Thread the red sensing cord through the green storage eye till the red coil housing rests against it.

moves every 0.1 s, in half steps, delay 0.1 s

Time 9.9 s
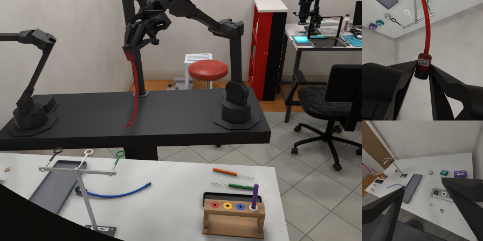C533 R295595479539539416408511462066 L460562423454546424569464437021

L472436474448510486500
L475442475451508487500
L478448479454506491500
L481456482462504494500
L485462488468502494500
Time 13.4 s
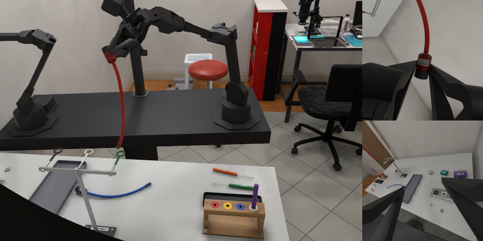C533 R295595479539539416408511462066 L452559410455520413553428455021

L504510495
L500516496501500498500
L494516500501502498500
L488514504501502498500
L484512507501502498500
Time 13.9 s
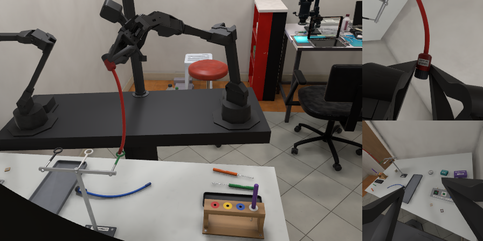C533 R295595479539539416408511462066 L450564409456524414551428454021

L486510508503502499500
L495502507502502505500
L509496504505500510500
L513500501507500516500
L517502496509500516500
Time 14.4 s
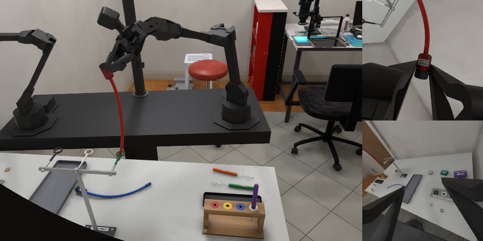C533 R295595479539539416408511462066 L448570409455527415551430450021

L519494497505498515500
L520484499502498512500
L516474504498500510500
hold
hold
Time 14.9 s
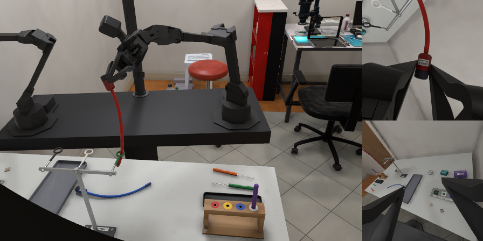C533 R295595479539539416408511462066 L448576407454531417554435446021

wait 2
L513480499499498508500
L510506491505498509500
L511530483512496513500
L511552477517496517500
L513568473522494520500
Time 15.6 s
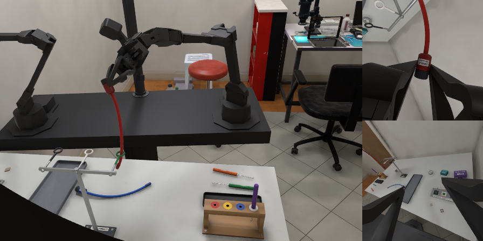C533 R295595479539539416408511462066 L448580406453533418557440443021

L517572472522494521500
L520572471524494522500
L522574472522492521500
L522574470524490522500
L522574472521490523500
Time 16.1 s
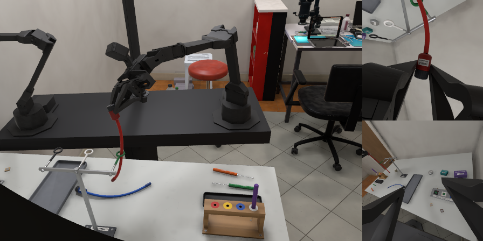C533 R295595479539539416408511462066 L451597401452541423565458437021

L523570475521490523500
L524564477518490520500
L525546480511490515500
L522530483507492509500
L524516484
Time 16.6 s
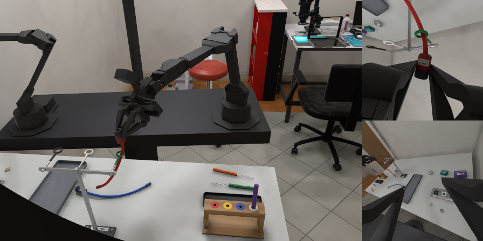C533 R295595479539539416408511462066 L452611398450545426572475436021

hold
L526502482
hold
hold
hold
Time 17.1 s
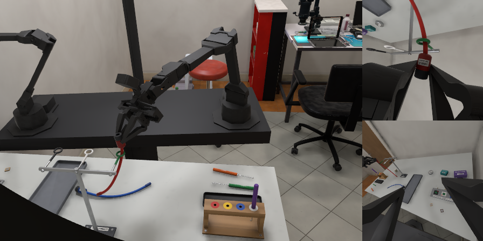C533 R295595479539539416408511462066 L451614398449545427573477435021

hold
hold
hold
hold
L522500487498496499500
L516504491498498499500
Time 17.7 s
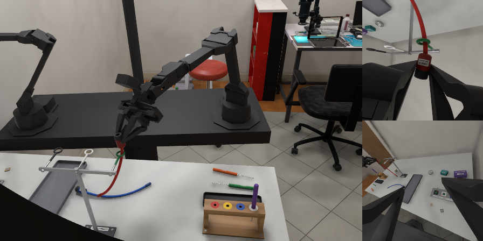C533 R295595479539539416408511462066 L451614398449545427573477435021

L514512492
L514516492
L514520492
L514522491
L514516491
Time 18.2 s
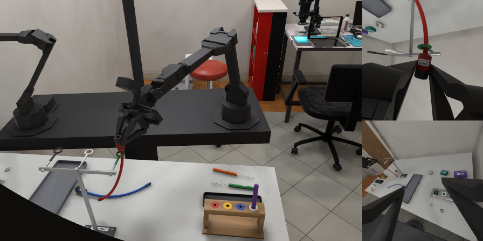C533 R295595479539539416408511462066 L451616399449545427573477435021

L514512491
hold
hold
hold
hold
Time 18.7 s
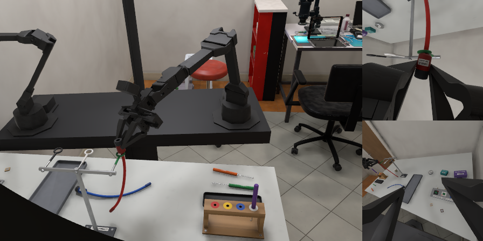C533 R295595479539539416408511462066 L451618399449544426573477435021

hold
hold
L514504492501496498540
L514504492501496498540
L512498492500498500527
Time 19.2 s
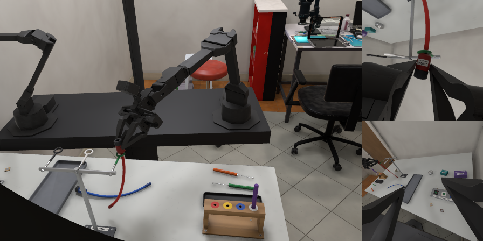C533 R295595479539539416408511462066 L451619399449545426573477435039

L509488495
hold
hold
L506484496
hold
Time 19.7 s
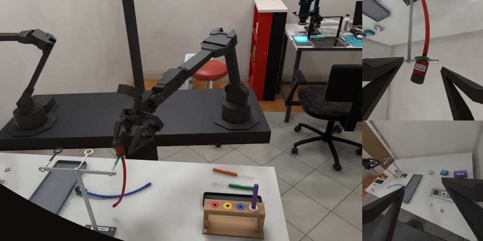C533 R295595479539539416408511462066 L452621398450546427573477435066

L508482497
L510480502
L516474513
L530460529
L541438548
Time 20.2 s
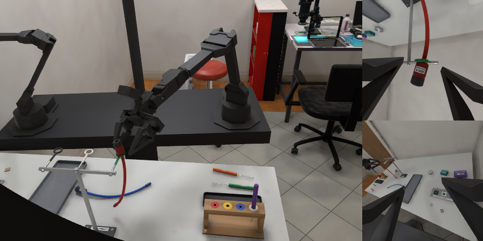C533 R295595479539539416408511462066 L452623399450547427572477435066

L554422566
L559426579
L564440589
L560450592
L548458581
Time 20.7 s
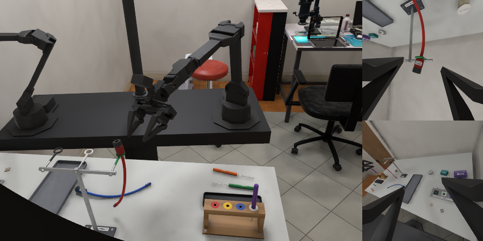C533 R295595479539539416408511462066 L462618410451548427573477436066

L533464563
L518468541
hold
hold
hold
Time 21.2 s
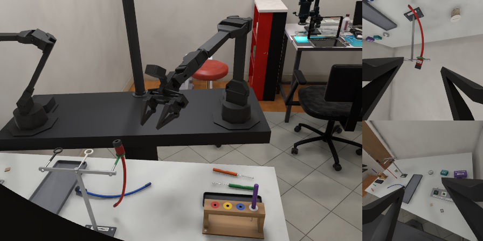C533 R295595479539539416408511462066 L469617420451548427573477436066

hold
hold
hold
hold
hold
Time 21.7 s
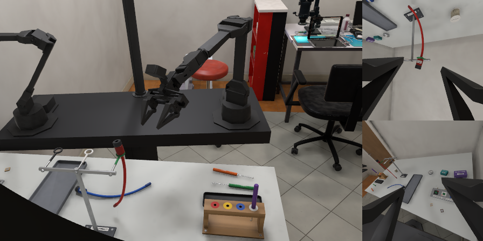C533 R295595479539539416408511462066 L469617421451548427573476436066

hold
hold
hold
hold
hold
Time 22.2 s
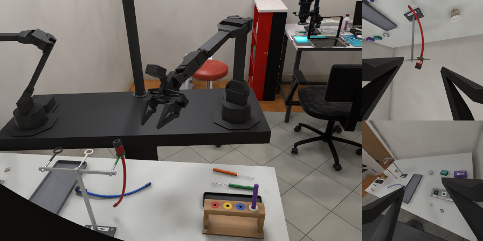C533 R295595479539539416408511462066 L469617421451548427573476436066

done
